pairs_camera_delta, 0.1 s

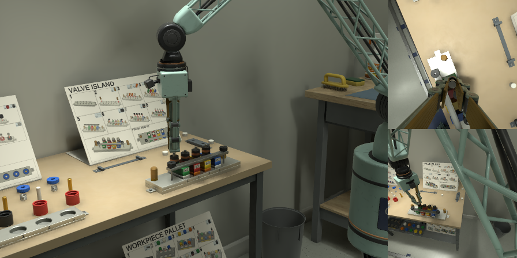R -65 47 1589, 1 96 28, -19 -28 94, 21. Base. Camera 621, -2 -96 -28

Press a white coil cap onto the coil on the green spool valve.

position x=+0 y=+2 z=+1 grip=-20
